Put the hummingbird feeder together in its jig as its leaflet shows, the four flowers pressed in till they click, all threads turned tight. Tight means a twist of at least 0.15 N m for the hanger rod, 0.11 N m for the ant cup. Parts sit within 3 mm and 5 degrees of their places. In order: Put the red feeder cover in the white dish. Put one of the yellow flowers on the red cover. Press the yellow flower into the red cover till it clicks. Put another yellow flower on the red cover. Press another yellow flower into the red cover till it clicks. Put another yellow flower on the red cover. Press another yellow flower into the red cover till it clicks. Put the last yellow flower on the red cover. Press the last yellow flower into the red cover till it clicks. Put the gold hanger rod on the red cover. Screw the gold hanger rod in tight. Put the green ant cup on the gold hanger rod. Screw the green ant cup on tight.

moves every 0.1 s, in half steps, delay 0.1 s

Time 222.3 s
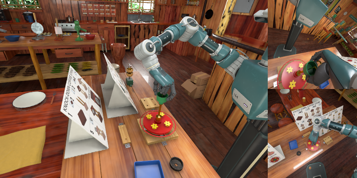C533 R537593383501600501583500444045t515515624i524575625m506576625r490543556l478542550e571528447

R501500496497532501500
R501500496499532502500
R501500496500532500500
R501500496500522500500
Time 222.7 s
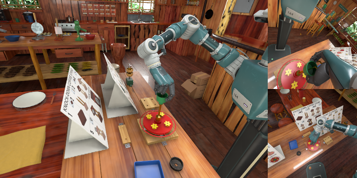C533 R537593383500600500568500426045t513515624i524575625m506576625r490543556l478542550e574527452

hold
Rt506519497i498492499
hold
R503500499500502500500
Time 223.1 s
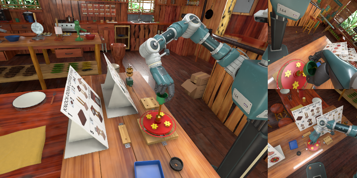C533 R537593383500600500561500420045t513515624i524575626m506576625r490543556l478542550e575526454

R503500499500508500500
R503500499500514500500
R501500496500518500500
R501500496500520500500t508519497
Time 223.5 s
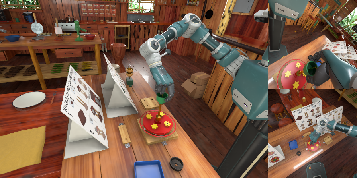C533 R537593383500600500556500417045t512515624i524575626m506577625r490543556l478542550e577525456

R501500496500516500500
hold
hold
Rt506512499i499496499m499494499
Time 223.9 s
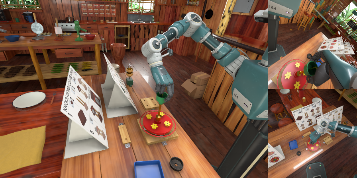C533 R537593383501600500549500413045t512515624i524574626m506577625r490543556l478542550e578524457

R501498498t501502500i500499500m500499500
R501496498t500499500i500501500m500501500
Rt500498500i500501500m500501500
R503490497t500498500i500502500m500502500
R503482497t500498500i500502500m500503500
R503466497t501494500i499510500m500507500r500499502l500499502
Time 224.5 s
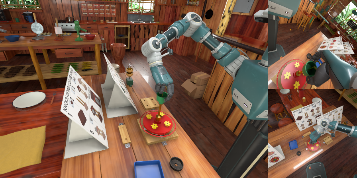C533 R537592383500600500548500412051t512512624i525577626m506579626r490543556l478542550e578524457

R503448497t502488500i499514500m500511500r500499503l500499503
R508428501499500502500t502487500i499515500m500513500r500498507l501498506
R518416504499500504500t502492500r500500505l501499503
R549428516496500513500t501498500r500499503
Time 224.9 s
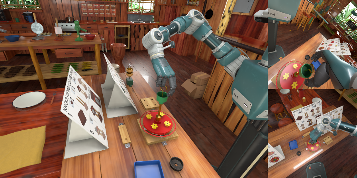C533 R537579383499600499548500412077t514500624i524592626m507592626r490541561l478540555e583518458

R582450527492500523500r500500502l500500502e584464570
R592464533492500525500t501501500r500500502
R583470528492500523500r500500502
R563478519494500517500r500500502l500500502
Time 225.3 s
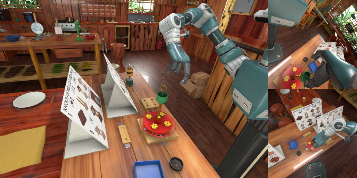C533 R551569388486599495548502412080t515499624i523594626m507594626r490541563l478540557e597513469

R544486513496500513500
R523494506r500500502e520514528
Rr500499501e502512513
R501500498l501499501
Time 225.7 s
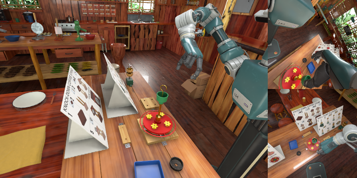C533 R560566391476597491547504412080t515500624i523594626m507594626r490541565l478540559e608514478

hold
hold
hold
hold
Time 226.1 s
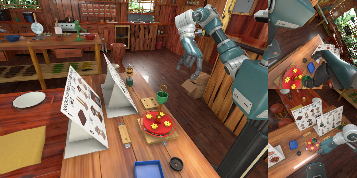C533 R560566391476597491548504412080t515500624i523594626m507594626r490540566l479539560e607514479

R503498499
hold
R503498497
hold
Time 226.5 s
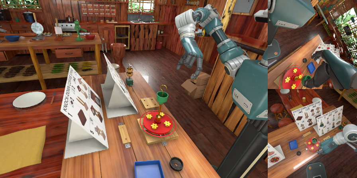C533 R560566392476597491548504412080t515500624i523594626m507594626r490540566l479539560e607514479

R503500497
hold
hold
hold
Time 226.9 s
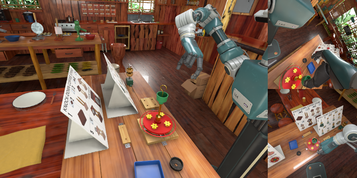C533 R560566392476597491548504412080t515500624i523594626m507594626r490540566l479539560e607514479

done
